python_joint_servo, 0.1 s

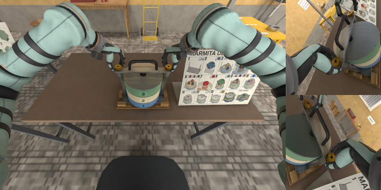R joints 82 59 -44 114 101 -99 71, 527 -113 234, -1 -1 -100, 88 48 -1, 34, tips 12 16 105, 18 63 105, 3 62 105. L joints 79 57 -39 111 104 -98 58, 527 112 235, -1 0 -100, -79 62 1, 34, tips 12 -16 104, 18 -63 105, 3 -63 106. Torso joints 181. Base. Head 0 43. Camera 182 0 506, 57 0 -82, 0 -100 0
right.servo_j([1.436, 1.028, -0.768, 1.984, 1.767, -1.732, 1.246])
right.gripper.move(0.034)
right.move_thumb(0.012, 0.016, 0.105)
right.move_index(0.018, 0.063, 0.105)
right.move_middle(0.003, 0.062, 0.105)
left.servo_j([1.376, 1.003, -0.684, 1.946, 1.822, -1.702, 1.015])
left.gripper.move(0.034)
left.move_thumb(0.012, -0.016, 0.104)
left.move_index(0.018, -0.063, 0.105)
left.move_middle(0.003, -0.063, 0.106)
torso.move(0.181)
base.move(0.000, 0.000, 0.000)
head.move(0.000, 0.750)

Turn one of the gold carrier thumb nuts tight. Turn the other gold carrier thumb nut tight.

right.servo_j([1.361, 1.005, -0.664, 1.898, 1.902, -1.652, 0.784])
right.move_index(0.018, 0.062, 0.105)
left.servo_j([1.478, 1.020, -0.813, 2.010, 1.743, -1.815, 1.481])
left.move_thumb(0.012, -0.017, 0.104)
left.move_index(0.017, -0.062, 0.105)
